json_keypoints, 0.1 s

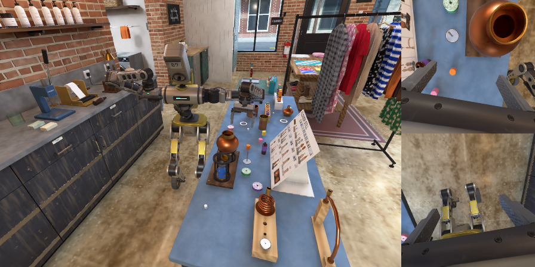R 315 -134 281, 0 0 -100, 0 -100 0, 110. L 340 406 207, 20 -7 -98, -32 -95 0, 110. Base. Camera 1363 323 751, -85 -14 -51, -13 99 -4
{"right": {"points": [314.8, -134.8, 401.1, 314.8, -69.5, 281.3, 314.7, -199.5, 281.0]}, "left": {"points": [316.0, 414.4, 324.5, 319.3, 344.5, 207.5, 360.9, 467.3, 207.1]}, "base": [0.0, 0.0, 0.000]}

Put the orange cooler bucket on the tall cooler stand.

{"right": {"points": [314.5, -134.6, 401.2, 314.6, -69.4, 281.3, 314.5, -199.4, 281.2]}, "left": {"points": [281.8, 450.0, 312.2, 280.5, 379.8, 195.2, 332.7, 498.6, 195.4]}, "base": [-0.3, 0.0, 0.000]}
